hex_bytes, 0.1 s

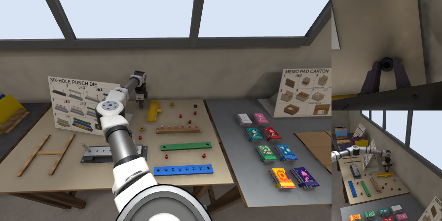R -174 598 652, -10 100 0, -3 0 100, 25. Base. Camera 612, 0 71 71, 100 0 0

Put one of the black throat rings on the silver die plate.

80C8007AA800800800FF0800800800
